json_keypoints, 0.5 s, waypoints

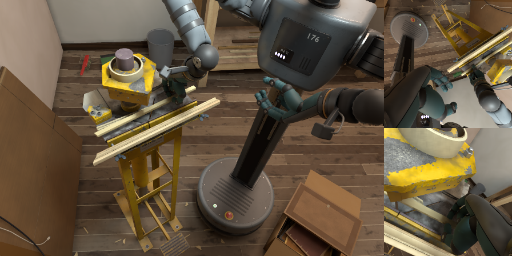R 312 -249 1037, 15 7 -99, -33 -94 -11, 2, tips 17 34 106, 19 57 107, 6 45 63, -10 43 56, -22 42 51. L 286 -3 1222, -26 -97 0, 0 0 100, 30, tips 15 -24 124, 23 -69 125, 6 -69 125, -10 -40 66, -21 -39 60. Camera 776 98 1650, -53 -31 -79, -58 81 8
{"right": {"points": [293.6, -257.1, 1155.4, 315.1, -238.8, 1038.3, 307.9, -259.1, 1035.8], "thumb": [17.1, 34.3, 105.8], "index": [18.6, 57.0, 107.3], "middle": [6.4, 45.0, 63.1], "ring": [-10.3, 42.9, 56.1], "little": [-21.9, 41.6, 50.7]}, "left": {"points": [317.1, 112.5, 1221.8, 286.1, -3.4, 1246.8, 286.1, -3.5, 1196.9], "thumb": [14.7, -24.1, 124.1], "index": [23.2, -69.0, 125.1], "middle": [6.2, -69.0, 125.1], "ring": [-9.8, -40.1, 66.0], "little": [-21.1, -38.8, 59.7]}}

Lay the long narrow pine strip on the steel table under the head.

{"right": {"points": [294.2, -255.8, 1150.1, 315.3, -239.7, 1032.7, 308.7, -258.5, 1030.6], "thumb": [18.7, 44.8, 101.3], "index": [20.5, 46.2, 100.6], "middle": [6.4, 45.1, 63.0], "ring": [-10.6, 42.4, 55.8], "little": [-21.5, 41.5, 50.6]}, "left": {"points": [317.1, 112.5, 1221.8, 286.1, -3.4, 1246.8, 286.2, -3.4, 1196.7], "thumb": [14.2, -23.9, 124.0], "index": [23.2, -68.2, 125.5], "middle": [6.2, -68.2, 125.5], "ring": [-9.8, -40.2, 65.1], "little": [-20.9, -38.8, 59.8]}}
